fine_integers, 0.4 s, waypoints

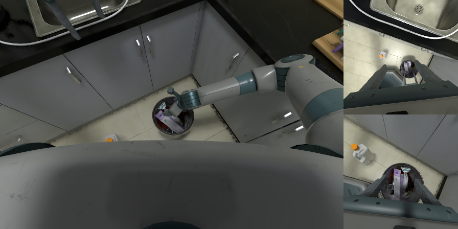R 463 11 438, 27 36 -89, 80 -60 0, 99. L 559 273 874, 4 3 -100, 83 -56 2, 100. Base. Head 0 69. Camera 111 1 1233, 36 0 -93, 1 -100 0
46297,1104,43842,-25725,-12806,-6103,9948,55862,27273,87407,-27623,-14771,-778,10035,0,0,0,62,11999

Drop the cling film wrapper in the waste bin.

done
